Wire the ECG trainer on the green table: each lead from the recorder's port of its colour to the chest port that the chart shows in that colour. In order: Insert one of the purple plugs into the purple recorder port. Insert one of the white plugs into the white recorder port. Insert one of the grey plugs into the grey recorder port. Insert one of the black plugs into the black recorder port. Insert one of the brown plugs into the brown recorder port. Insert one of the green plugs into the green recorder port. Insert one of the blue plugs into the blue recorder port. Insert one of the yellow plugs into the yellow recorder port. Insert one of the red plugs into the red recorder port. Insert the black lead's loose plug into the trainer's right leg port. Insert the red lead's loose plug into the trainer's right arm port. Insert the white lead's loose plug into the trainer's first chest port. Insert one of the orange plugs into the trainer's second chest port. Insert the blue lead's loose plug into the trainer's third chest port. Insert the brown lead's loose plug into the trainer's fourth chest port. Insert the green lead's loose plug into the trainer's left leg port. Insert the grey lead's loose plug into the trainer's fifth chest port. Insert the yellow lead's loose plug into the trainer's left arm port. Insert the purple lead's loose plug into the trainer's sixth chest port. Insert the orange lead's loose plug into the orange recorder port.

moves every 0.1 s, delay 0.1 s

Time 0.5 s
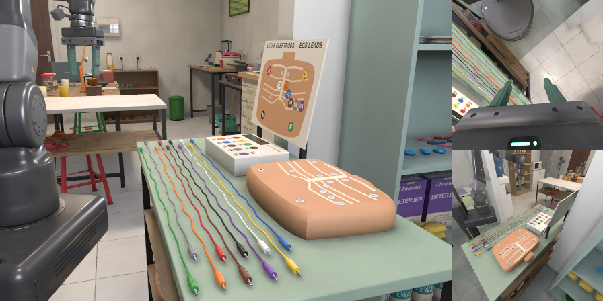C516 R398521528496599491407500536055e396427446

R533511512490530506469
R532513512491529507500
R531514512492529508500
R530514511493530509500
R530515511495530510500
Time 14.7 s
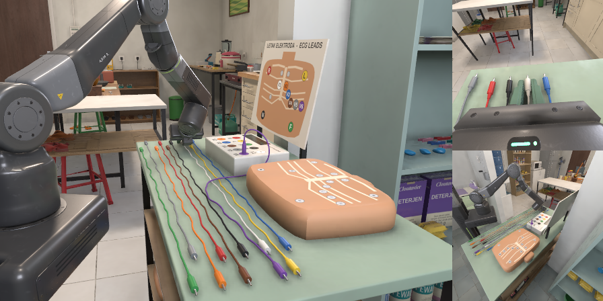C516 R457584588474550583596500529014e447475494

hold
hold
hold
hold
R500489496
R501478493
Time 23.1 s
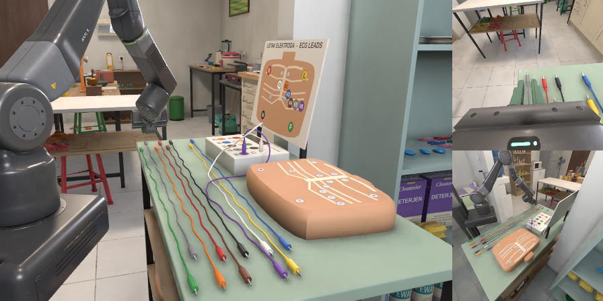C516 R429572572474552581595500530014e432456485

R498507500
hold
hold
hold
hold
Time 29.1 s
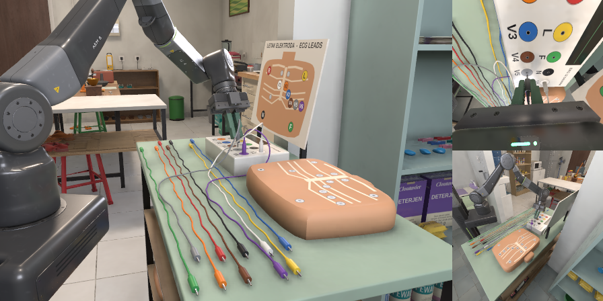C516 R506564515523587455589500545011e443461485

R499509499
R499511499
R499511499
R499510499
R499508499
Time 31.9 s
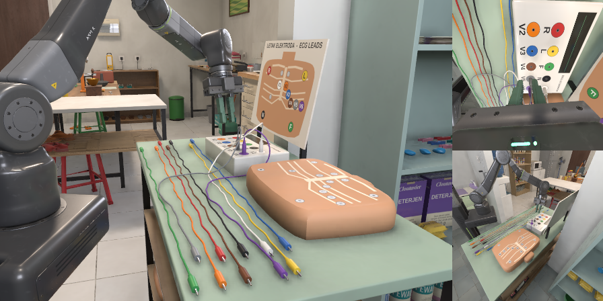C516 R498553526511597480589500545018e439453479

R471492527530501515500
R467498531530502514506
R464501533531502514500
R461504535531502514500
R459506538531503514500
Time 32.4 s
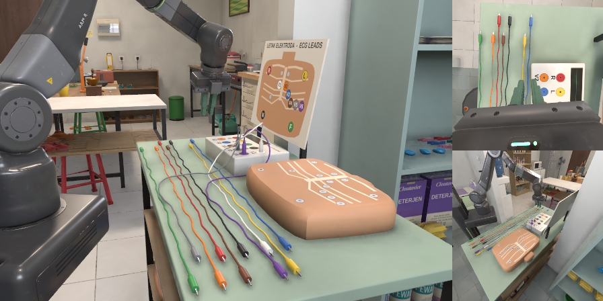C516 R481551543484592535590500543014e437444468

R456510542529504513500
R454515544527505512500
R457524542524505509500
R464530538519506507500
R473533529513505505500
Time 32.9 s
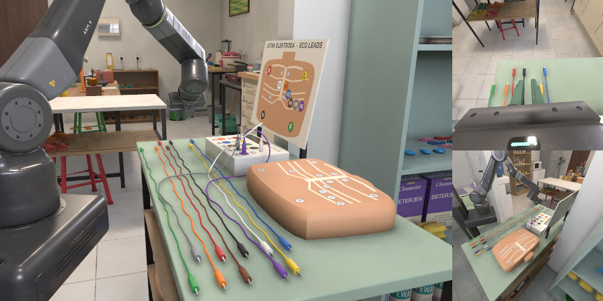C516 R458560566472560575594499535014e439449473

R481534520509504503500
R489531513505503502500
R494526508
R496515503
R498505500
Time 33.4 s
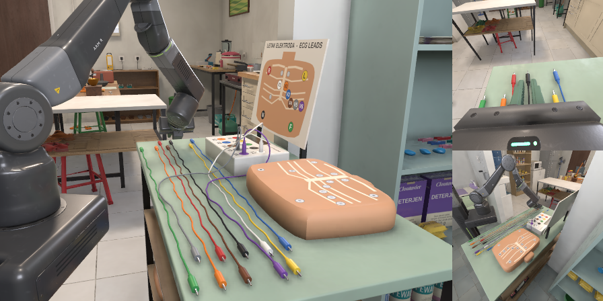C516 R451576575474550583596500529014e444463486

hold
hold
hold
R496502509
R493505519
R493507519
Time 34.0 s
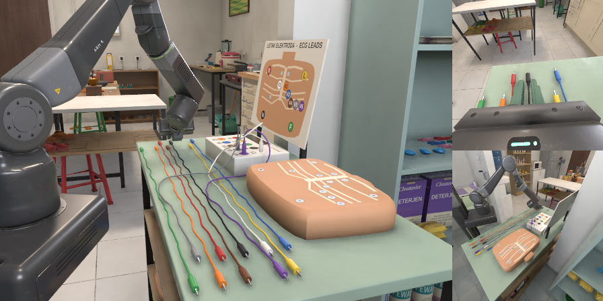C516 R450577577474550583596500529014e444465488

R495507514
R497507509
R497508506
R498508503
R499506502501500500486
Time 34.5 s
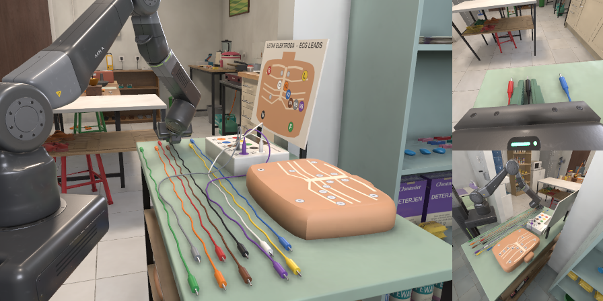C516 R448582584474550583596500530014e443470493

R499503500
hold
hold
hold
hold
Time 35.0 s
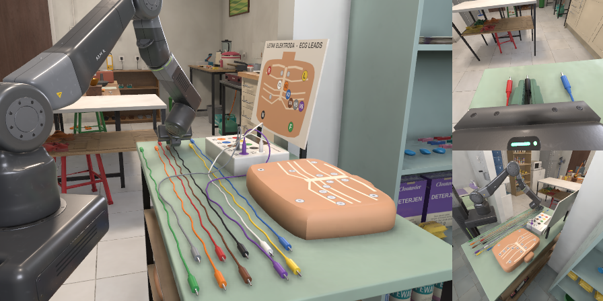C516 R448584585474550583596500530011e443472494

hold
hold
R500489496
R501479493499500499500
R502471490495499498500
R502466488490498497500
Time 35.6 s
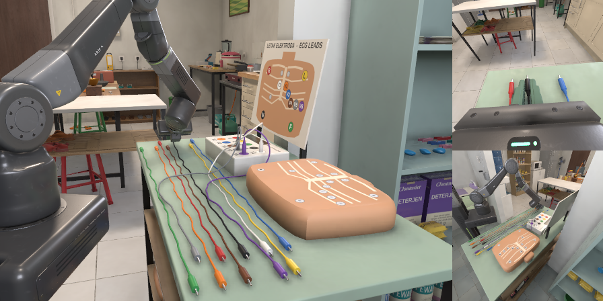C516 R448578583474551582595500530010e442468492

R503461485485498495500
R505458482483499494500
R510462480483499494500
R514471479485499495500
R510484487491500496500
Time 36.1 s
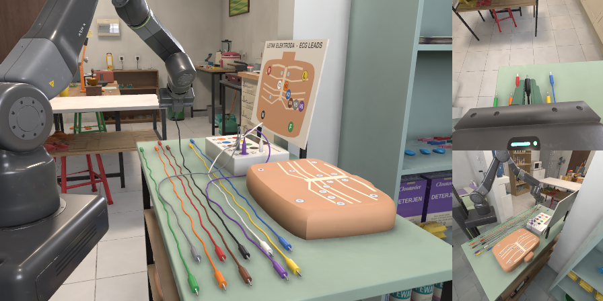C516 R452558574477573564594500533010e430450480

R503494495497500498500
hold
hold
R502498497498500500500
R516491484490499497500
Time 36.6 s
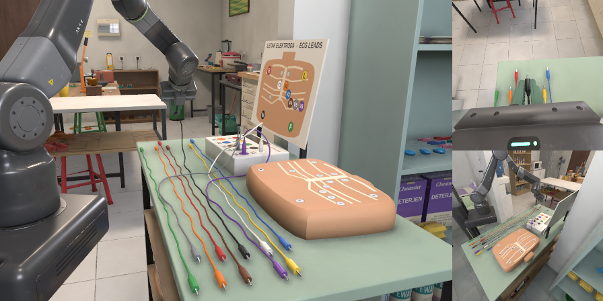C516 R454555572479577560594500533010e429447477

R531484469482498493500
R544482459476497491500
R551485456472497489500
R556489454470497488500
R557492453469496487500
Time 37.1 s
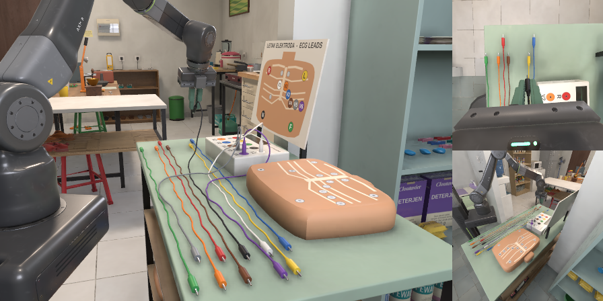C516 R475548553490596524593500538010e431446474

R558495453469496486500
R557499454469497486500
R555507455469497486500
R551515458472497487500
R540522466480497490500
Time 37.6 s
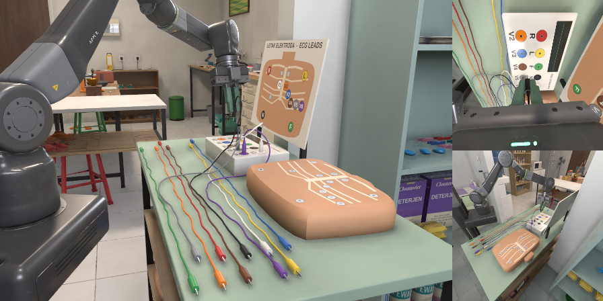C516 R507549529515594469590500544010e441457482

R528526475489498494500
R516527484
R507525491
R502515497
hold
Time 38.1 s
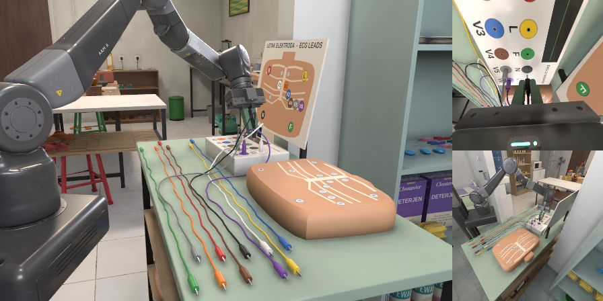C516 R518562520522587456589500546010e449467487

hold
R498499499
hold
hold
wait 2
R500503499
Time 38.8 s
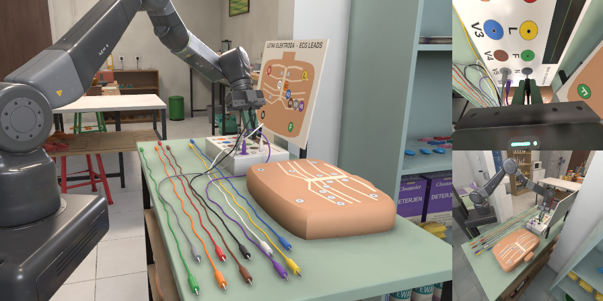C516 R518563520522587456589500546010e450467487

R500507499
R499508499
R499508499
R499509499
R499511499
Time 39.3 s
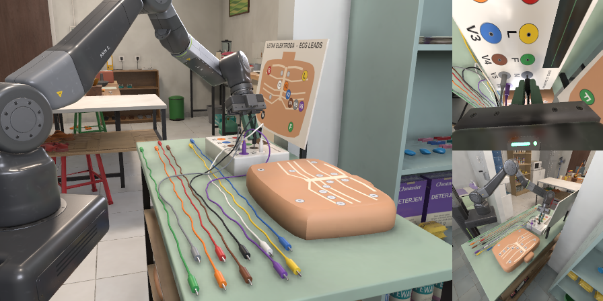C516 R519566520522587456589500546010e451469488

R499511499
R499510499500500500500
R500508499
R500505499
R500502499
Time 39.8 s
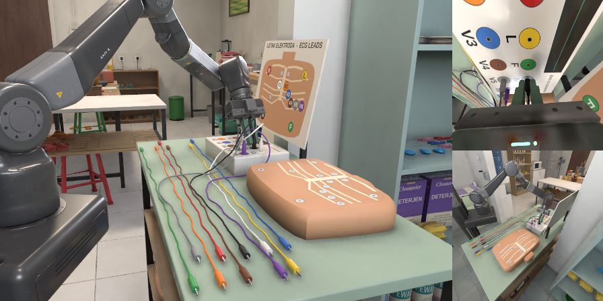C516 R519569520523586455589500546010e451471489

R500498499
R499497499
hold
hold
R499497499500500500514
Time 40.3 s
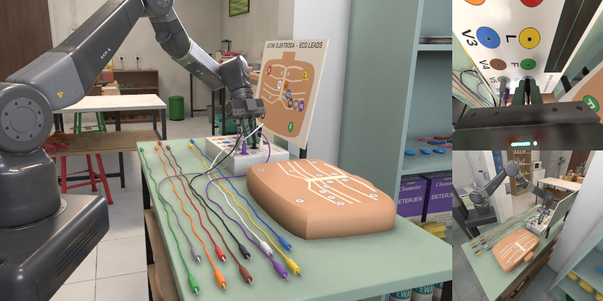C516 R519569520522587456589500546010e451471489

R499497499500500500508
hold
hold
hold
hold
hold
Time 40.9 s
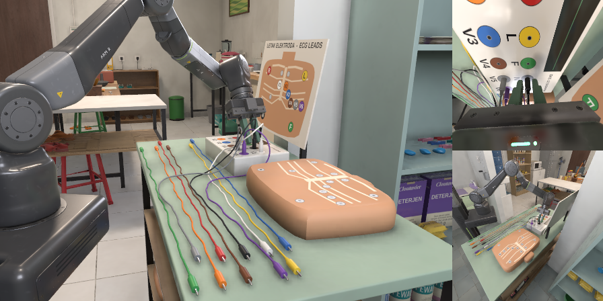C516 R519569520522587456589500546018e451470488

hold
R496487505
R492476512501500500500
R487470515507500503500
R483470516515500507500
R479472515522501511500
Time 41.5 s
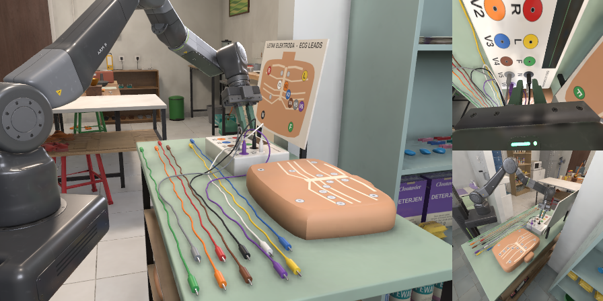C516 R515559525519591463589500546018e448466487

R475478514527501514496
R469486514530501514500
R464492515530501514500
R460497516530502515500
R457501518530502515500
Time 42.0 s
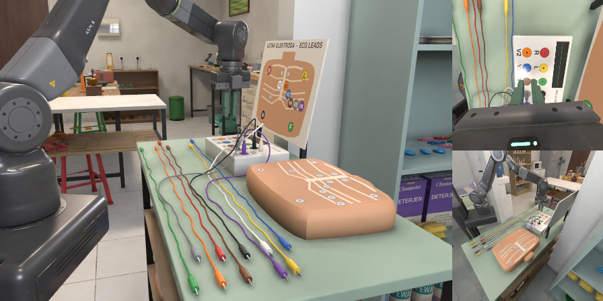C516 R498550534494599513590500544014e443449471

R452504519530502514500
R448506520531503514500
R445510522530504513500
R443515524528505511500
R447523524523505509500
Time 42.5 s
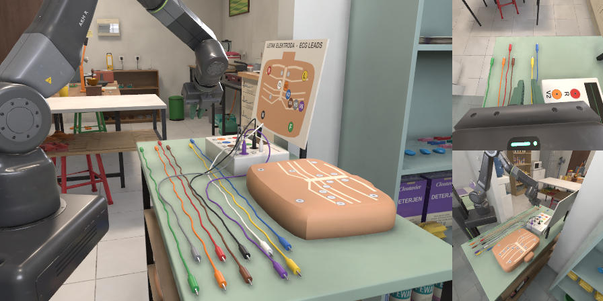C516 R471554545474573563592499539014e440442463

R455530522518505507500
R467534518513505505500
R477534514509505504500
R486531510
R492527506502501501500
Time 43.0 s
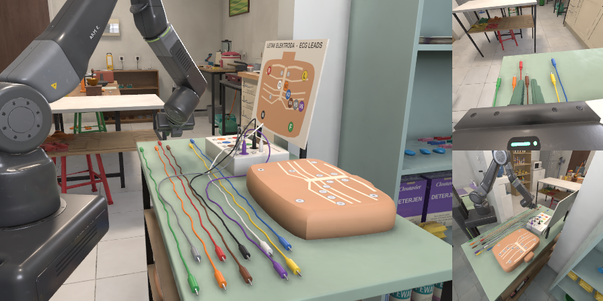C516 R452571556475551582596500529014e446453474

R496515502
R498505500
hold
hold
hold
R496502509
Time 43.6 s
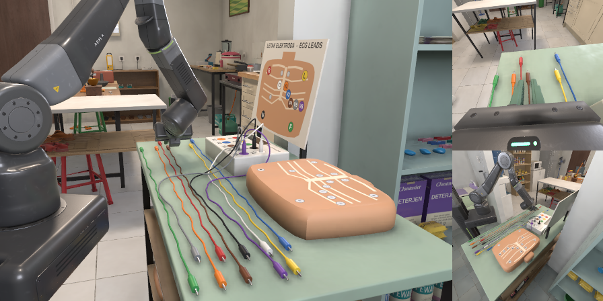C516 R451577557475550583596500529014e449459479

R494504518
R493506519
R495507514
R496508509
R497508506
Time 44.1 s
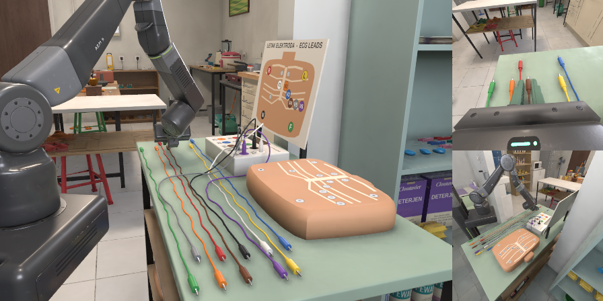C516 R449580565475550583596500529014e447463484

R499508503
R499506501500500500486
R499503500
hold
hold
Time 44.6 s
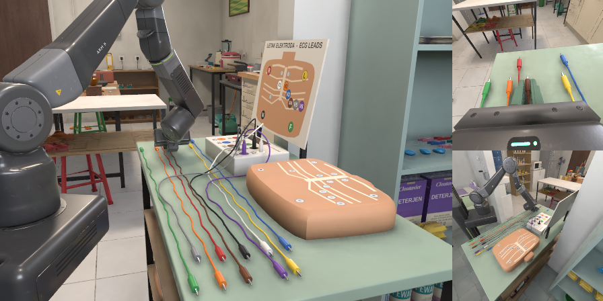C516 R448584567475550583596500529011e447466487

hold
hold
R500490496
R501480492
R502471489499498499500
R503466488496497498500
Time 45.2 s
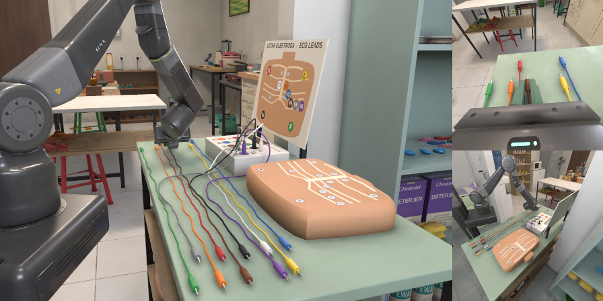C516 R448580565475550583596500529010e447462484

R505461485493496498500
R506459482491496497500
R510464480489496496500
R512472481489497496500
R508485488493499497500
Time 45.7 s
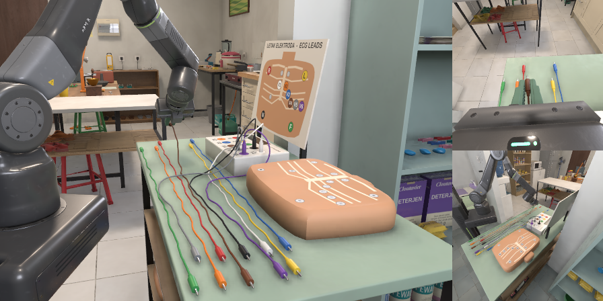C516 R452560557472562573593500536010e437445470

R502495496
hold
hold
R513491487492498497500
R529483475483496493500
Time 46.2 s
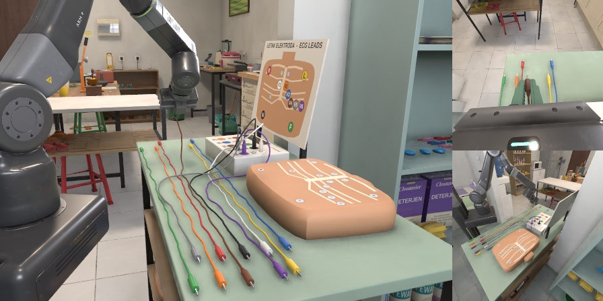C516 R455556554473567569593500537010e435442467

R538481471477496490500
R541485472474497488500
R541489475472498487500
R538491478471499486500
R534494481471499486500
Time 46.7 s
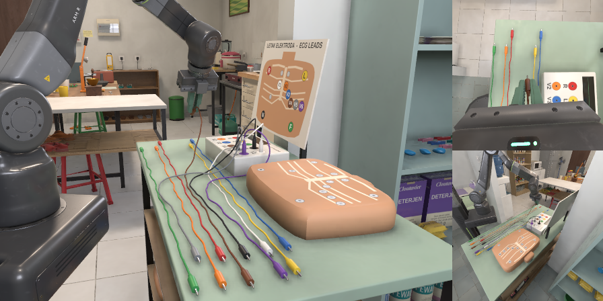C516 R474548540483593534590500543010e433440464

R531497482472498486500
R529501483472498486500
R527504485472499486500
R524508487472500486500
R521513488473500486500
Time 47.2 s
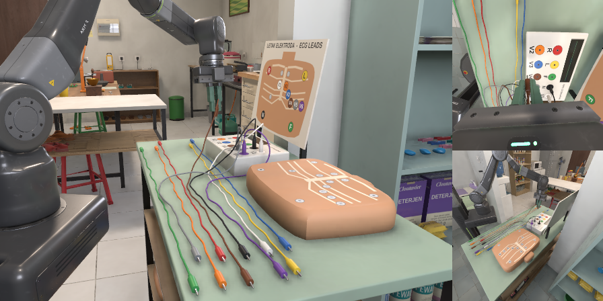C516 R492548532509598482589500545010e435450477

R519520489481499490500
R516526489491499495500
R511526491497500498500
R505523495
R501514498
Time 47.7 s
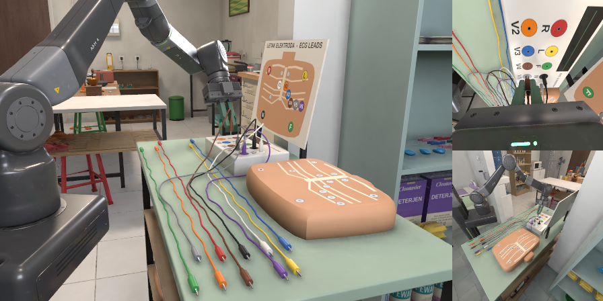C516 R502559526523587455589500545010e440463489

hold
hold
hold
hold
hold
